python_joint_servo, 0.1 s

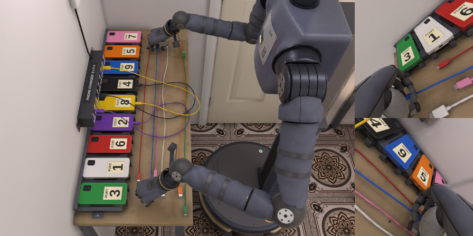R joints -2 19 4 105 10 -66 -4, 493 -356 29, 1 -20 -98, 100 3 1, 0, tips 17 40 107, 19 53 108, 7 45 62, -10 43 56, -22 42 51. L joints -1 48 -20 107 18 -58 41, 474 349 26, 0 5 -100, -99 -12 -1, 0, tips 18 -41 106, 19 -53 107, 6 -45 63, -10 -43 56, -22 -42 51. Torso joints 820. Base. Camera 368 805 1144, 2 -58 -82, -100 -3 0
right.servo_j([-0.030, 0.329, 0.078, 1.828, 0.181, -1.151, -0.070])
right.gripper.move(0.000)
right.move_thumb(0.017, 0.040, 0.107)
right.move_index(0.019, 0.053, 0.108)
right.move_middle(0.007, 0.045, 0.062)
right.move_ring(-0.010, 0.043, 0.056)
right.move_little(-0.022, 0.042, 0.051)
left.servo_j([-0.017, 0.844, -0.357, 1.875, 0.318, -1.004, 0.720])
left.gripper.move(0.000)
left.move_thumb(0.018, -0.041, 0.106)
left.move_index(0.019, -0.053, 0.107)
left.move_middle(0.006, -0.045, 0.063)
left.move_ring(-0.010, -0.043, 0.056)
left.move_little(-0.022, -0.042, 0.051)
torso.move(0.820)
base.move(0.000, 0.000, 0.000)

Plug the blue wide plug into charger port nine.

right.servo_j([-0.123, 0.342, 0.093, 1.954, 0.153, -1.186, -0.062])
right.move_thumb(0.019, 0.051, 0.100)
right.move_index(0.021, 0.043, 0.102)
right.move_middle(0.007, 0.044, 0.063)
right.move_little(-0.021, 0.042, 0.051)
left.servo_j([-0.111, 0.858, -0.320, 2.007, 0.216, -1.108, 0.811])
left.move_thumb(0.021, -0.061, 0.091)
left.move_index(0.024, -0.035, 0.094)
left.move_middle(0.006, -0.044, 0.064)
left.move_ring(-0.011, -0.043, 0.056)
left.move_little(-0.022, -0.041, 0.051)
